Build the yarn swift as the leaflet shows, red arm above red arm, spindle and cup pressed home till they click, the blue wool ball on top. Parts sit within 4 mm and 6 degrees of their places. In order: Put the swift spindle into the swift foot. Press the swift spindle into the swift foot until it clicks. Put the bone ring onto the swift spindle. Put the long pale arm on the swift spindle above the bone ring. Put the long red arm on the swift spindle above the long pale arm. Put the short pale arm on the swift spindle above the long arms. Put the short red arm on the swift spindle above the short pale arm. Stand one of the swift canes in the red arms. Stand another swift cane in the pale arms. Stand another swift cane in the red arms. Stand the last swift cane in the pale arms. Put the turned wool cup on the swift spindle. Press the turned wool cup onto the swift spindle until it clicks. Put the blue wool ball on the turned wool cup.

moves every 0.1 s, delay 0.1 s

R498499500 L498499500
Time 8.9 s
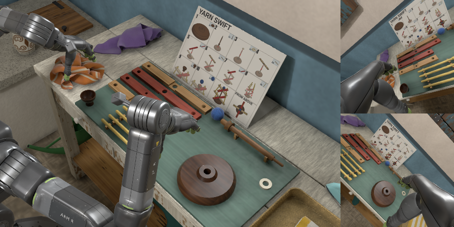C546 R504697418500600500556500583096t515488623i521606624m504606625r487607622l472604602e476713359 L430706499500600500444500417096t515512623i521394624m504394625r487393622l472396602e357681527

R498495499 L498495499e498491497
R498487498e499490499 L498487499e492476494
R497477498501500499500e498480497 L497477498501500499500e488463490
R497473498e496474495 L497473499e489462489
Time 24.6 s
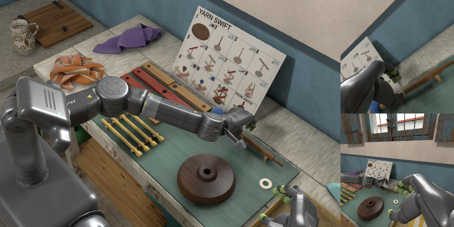C546 R560697372461571559558469575050t515514624i521579626m504579625r488580622l472582609e532737303 L565758478527593526432538437030t515476624i524431625m506431625r490460566l478461560e458707468

L503515504e503517492
L502510504e503512492
L501509503e503511492
L501508503
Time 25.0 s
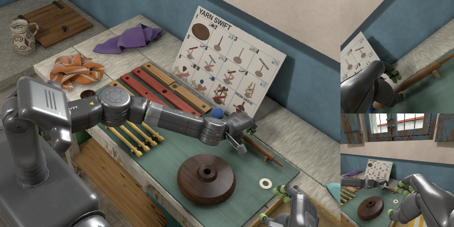C546 R560697372461571559558469575050t515514624i521579626m504579625r488580622l472582609e532737303 L567764480527593526432537437030t515476624i524431625m506431625r490460566l478461560e459714465

L501509502
L501505502
hold
hold
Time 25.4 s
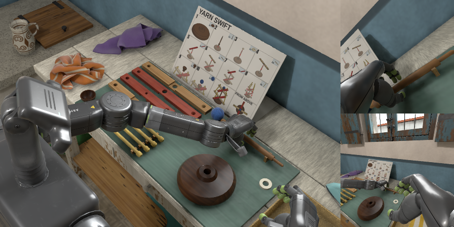C546 R560697372461571559558469575050t515514624i521579626m504579625r488580622l472582609e532737303 L568767481527593526432537437030t515476624i524431625m506431625r490460566l478461560e460717462

L498498499t500496500i500502500m500503500
Lt500494500i500505500m500505500
Lm500505500
Lt500495500i500505500m500505500
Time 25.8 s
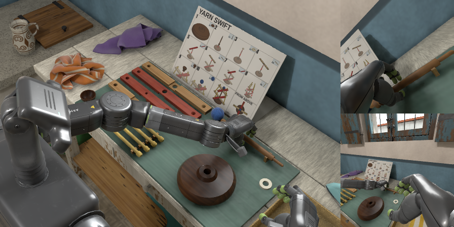C546 R560697372461571559558469575050t515514624i521579626m504579625r488580622l472582609e532737303 L568767481527593526432538437023t515472624i524434625m506434625r490460566l478461560e460717462

Lt500496500i500505500m500505500
Lt500496500i500505500m500505500
Lt500501500i500505500m500500499
Lt500491497i499503499m500504498r500500499l501500499
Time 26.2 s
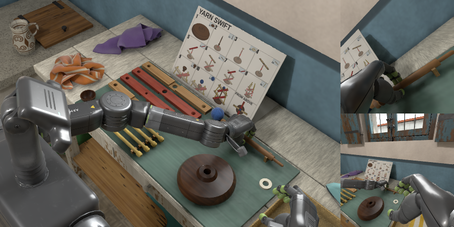C546 R560697372461571559558469575050t515514624i521579626m504579625r488580622l472582609e532737303 L568767481527593526432538437016t515469625i524438626m507438626r490460566l478461560e460717463

Lt502482494i499507497m499508496r500500497l501500497
Lt503474490i498510495m499512495
Lt503476491r500500497l501500497
Li498511496r500500497l501500497
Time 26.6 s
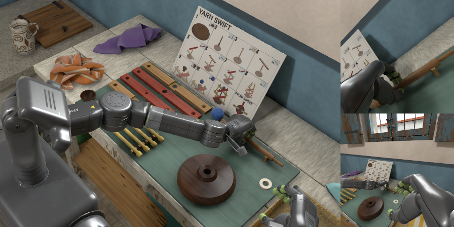C546 R560697372461571559558469575050t515514624i521579626m504579625r488580622l472582609e532737303 L568767481527593526432538437013t515467624i524439625m506439625r490460564l479461557e460717463

Lr500500497
Lr500500497l500500498
Lr500500497l500500498
hold
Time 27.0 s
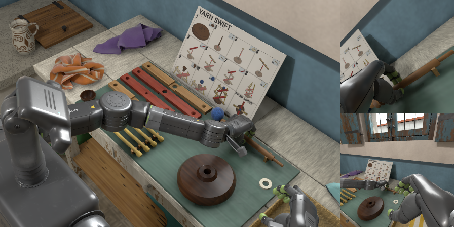C546 R560697372461571559558469575050t515514624i521579626m504579625r488580622l472582609e532737303 L568767481527593526432538437013t515467624i523439625m506439625r490460560l479461554e460717462

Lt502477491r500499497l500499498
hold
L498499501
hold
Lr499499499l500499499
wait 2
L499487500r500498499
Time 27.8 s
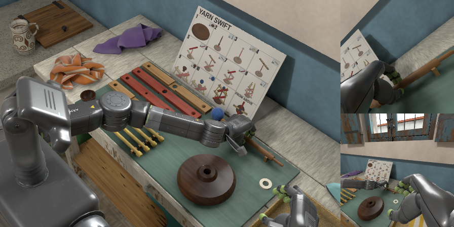C546 R560697372461571559558469575050t515514624i521579626m504579625r488580622l472582609e532737303 L568767481527593526432538437013t515467624i523439625m506439625r490459556l478459551e460717463

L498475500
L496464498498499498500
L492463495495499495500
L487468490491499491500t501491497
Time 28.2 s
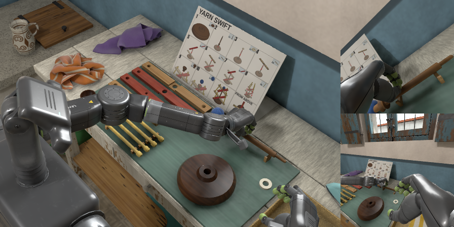C546 R560697372461571559558469575050t515514624i521579626m504579625r488580622l472582609e532737303 L567758480529593524433538436000t516453619i522445623m506447622r490457556l478459551e459713465

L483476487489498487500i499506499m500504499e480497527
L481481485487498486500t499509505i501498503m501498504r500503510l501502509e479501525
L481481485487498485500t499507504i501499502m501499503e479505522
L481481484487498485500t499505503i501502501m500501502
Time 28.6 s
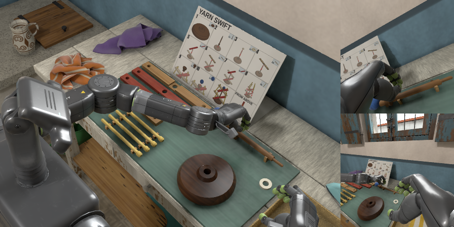C546 R560697372461571559558469575050t515514624i521579626m504579625r488580622l472582609e532737303 L562748475544589511441538429000t516456622i523444625m506446624r490459561l479460555e451712476

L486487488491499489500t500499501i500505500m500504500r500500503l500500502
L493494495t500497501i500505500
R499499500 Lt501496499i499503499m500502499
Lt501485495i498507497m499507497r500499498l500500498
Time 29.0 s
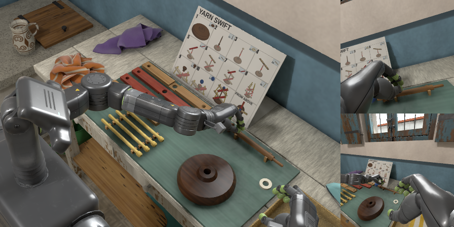C546 R560697372461571559558469575050t515514624i521579626m504579625r488580622l472582609e532737303 L558744470555583504447538424000t515459625i524448626m507448625r490460566l479461560e445715481

L499500500501500501500t502482492i498509496m499509495r500500498
L503506504505501505500t501491496i500502499m500503498
L508513508510502511500t500508500i501491501m500490500r500500501l500500501
L512518510512502514500t500519501i502485501m500484501r500500502
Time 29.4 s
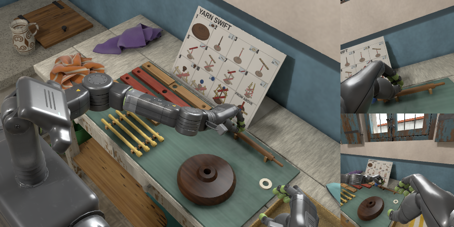C546 R560697372461571559558469575050t515514624i521579626m504579625r488580622l472582609e532737303 L559746472551586507445539426000t515456623i524448625m507449625r490460564l479461558e445714481

L512519509513502515500t500519501i500486501m500483501
L511519509513502515500t500514501i500489500
L510517509512502514500
L506510506508501509500
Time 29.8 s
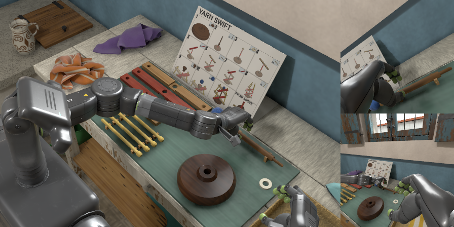C546 R560697372461571559558469575050t515514624i521579626m504579625r488580622l472582609e532737303 L563754476532592521434538435028t515475624i524432626m507431625r490460566l479461559e453712473

hold
L498499501
hold
hold
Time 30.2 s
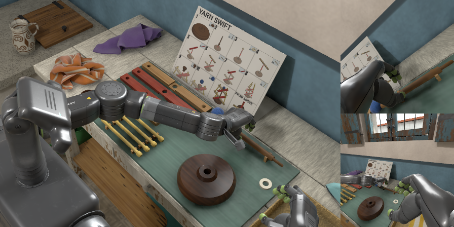C546 R560697372461571559558469575050t515514624i521579626m504579625r488580622l472582609e532737303 L564756478527593526432537437031t515476625i524431626m507431625r490460566l479461559e457712469

hold
L502508502e504501494
L504517504
L504518505
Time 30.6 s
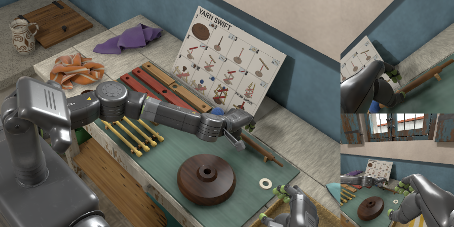C546 R560697372461571559558469575050t515514624i521579626m504579625r488580622l472582609e532737303 L565759478527593525432537437031t515476625i524431626m507431625r490460566l479461559e457712468

L502513504
L502509503
L501509502
L502508502
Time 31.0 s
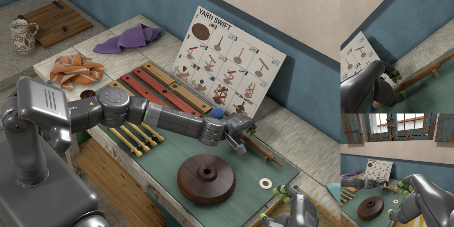C546 R560697372461571559558469575050t515514624i521579626m504579625r488580622l472582609e532737303 L567765480527593525432537437031t515476625i524431626m507431625r490460566l479461559e459715465

L501508502
L500505502
hold
hold
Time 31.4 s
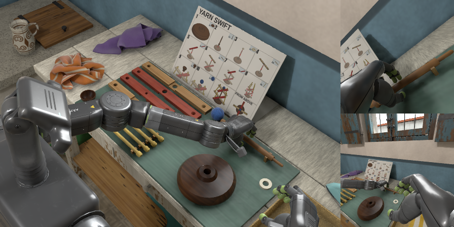C546 R560697372461571559558469575050t515514624i521579626m504579625r488580622l472582609e532737303 L568768480527593525432537437031t515476625i524431626m507431625r490460566l479461559e459717463

L499498500t500496500i500504500m500503500
Lt500494500i500506500m500505500
Lt500494500i500506500m500505500
Lt500495500i499506500m500505500
Lt500495500i499506500m500505500
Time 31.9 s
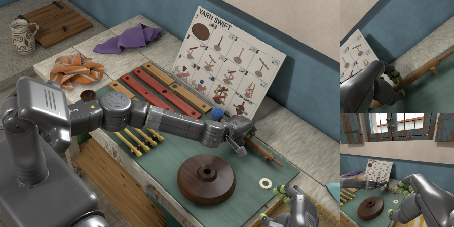C546 R560697372461571559558469575050t515514624i521579626m504579625r488580622l472582609e532737303 L568768480527593525432537437021t515471625i524436626m507435625r490460566l479461559e459717463

Lt499495500i500502500m500505500
Lt500498499i500503499m500501499
Lt501490496i499507497m499505497r500500499l500500499
Lt502481493i498512496m499509495r500500497l501500497
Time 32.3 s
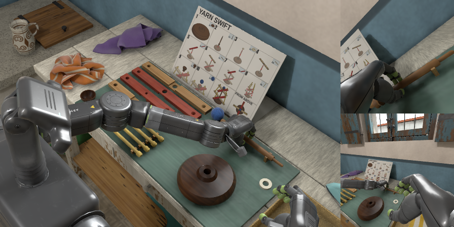C546 R560697372461571559558469575050t515514624i521579626m504579625r488580622l472582609e532737303 L568768480527593525432537437016t515469625i524438626m507437626r490460566l479461559e460717463

Lt502476491i498514495m499512495
Lr500500497
Lr500500497l501500498
Ll500500498
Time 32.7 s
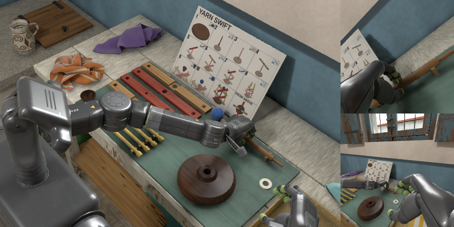C546 R560697372461571559558469575050t515514624i521579626m504579625r488580622l472582609e532737303 L568768481527593525432537437013t515467624i525439626m506439625r490460563l479461556e460717463

Lr500500497l500500498
Lr500500497l500500498
hold
L498492499r500499498l500499498
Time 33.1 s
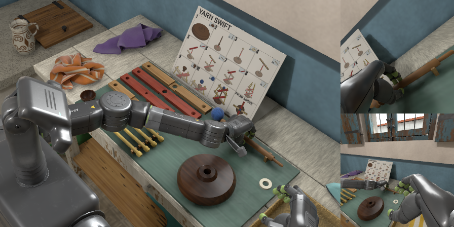C546 R560697372461571559558469575050t515514624i521579626m504579625r488580622l472582609e532737303 L568768481527593525432537437013t515467624i525439626m506439625r490460559l479461554e459717463

L498480499
L497468498499500499500
L494462497497499496500r499499498l500499499e494482515
L490465493494499493500e489485520
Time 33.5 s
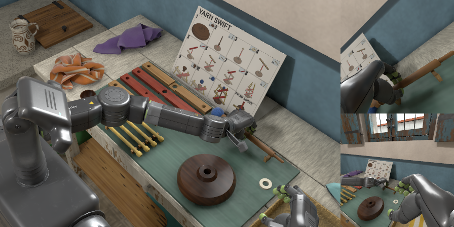C546 R560697372461571559558469575050t515514624i521579626m504579625r488580622l472582609e532737303 L567759480528593525432538437013t515467624i525439625m506439625r491459558l479460552e459714465

L485473490490498489500e483494525
L482478487487498486500t503477491i497513495r500498499l500499499e479502526
L481480486487498485500e478506523
L481480485487498485500e478508520
